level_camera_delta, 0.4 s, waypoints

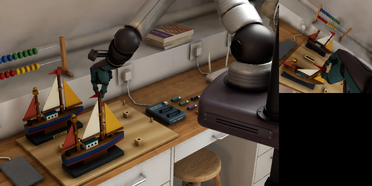R -138 623 1256, -8 100 -6, -62 0 78, 3, tips 15 33 123, 16 59 125, 7 45 64, -10 41 57, -22 41 51. Base. Camera 891, 0 45 90, 100 1 0

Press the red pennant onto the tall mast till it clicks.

R498500498500500499497t505537481i508464479m500500500r499501499l501499500 B500501500
